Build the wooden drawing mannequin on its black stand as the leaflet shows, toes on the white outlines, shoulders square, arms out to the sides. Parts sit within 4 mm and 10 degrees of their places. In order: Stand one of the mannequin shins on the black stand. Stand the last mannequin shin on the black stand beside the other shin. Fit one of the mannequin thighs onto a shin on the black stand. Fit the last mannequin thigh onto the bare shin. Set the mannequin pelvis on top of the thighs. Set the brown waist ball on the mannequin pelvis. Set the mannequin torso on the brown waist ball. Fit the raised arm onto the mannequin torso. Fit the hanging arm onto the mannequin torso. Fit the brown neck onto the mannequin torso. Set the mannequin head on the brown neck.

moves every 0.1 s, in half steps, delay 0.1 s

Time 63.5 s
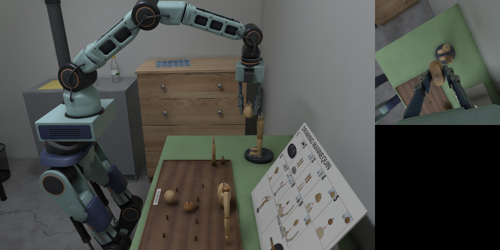C523 R557600528503599515596501471038e466510514

R563492528
R542494517501500497500
R520494507
hold
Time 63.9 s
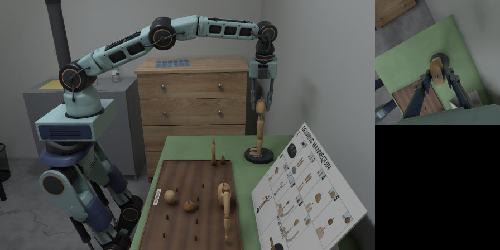C523 R568599534504599515596501472038e477528521

hold
hold
hold
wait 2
R500512500
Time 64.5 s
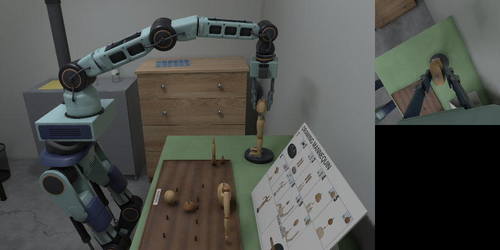C523 R568599534504599516596500472038e478528521

R500524500502502499500
R500528500
R500518500500502500500
R498510501
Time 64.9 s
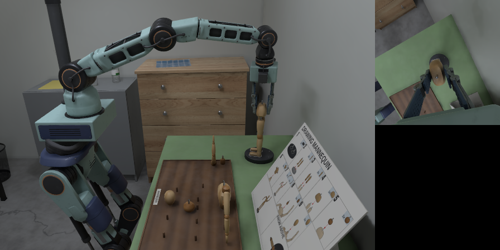C523 R568603534504599516596501471038e477528520

hold
hold
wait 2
R500504500
R500510500
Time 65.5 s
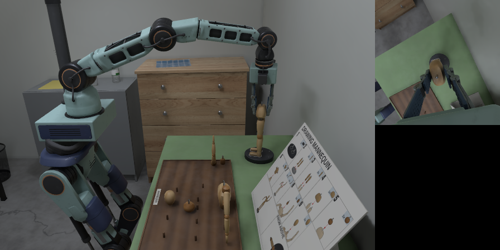C523 R568604534504599516595501470038e478528521

R501514502
R501512502
hold
hold
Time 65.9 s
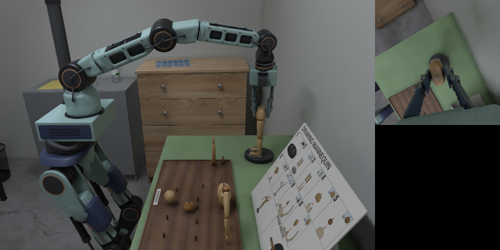C523 R568606534504599516595501470038e478529521

hold
R500500500500500500518
hold
hold
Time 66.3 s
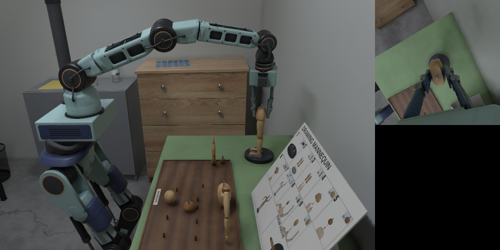C523 R568606534504599516595501470040e478529520

hold
hold
hold
R498476496
R496452491
